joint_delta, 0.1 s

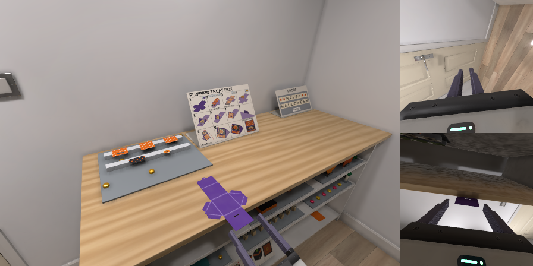R joints -20 0 16 92 -43 42 47, 477 -272 1, 95 24 21, -24 97 0, 106. L joints 49 95 -51 119 47 -67 162, 483 555 177, 60 44 -67, -54 -39 -74, 20. Torso joints 355. Base. Head -16 27. Camera 158 -25 524, 85 -25 -46, -28 -96 0

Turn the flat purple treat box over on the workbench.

R569475534344569666395500 L501500501500501499499500 B500500500
